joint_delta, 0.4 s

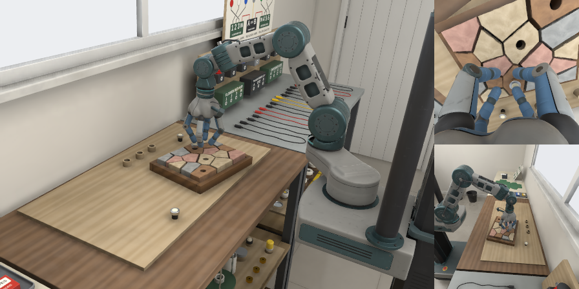R joints 44 -50 26 96 0 58 -11, 588 -69 97, 0 0 -100, 95 30 0, 38, tips 0 -29 158, 29 0 157, 0 29 157, -29 0 157. Torso joints 567. Base. Camera -81 1128 719, 41 -81 -42, -88 -48 6

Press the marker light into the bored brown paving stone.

R500499505505500490501501t500500500i500500500m500501500 B500500500
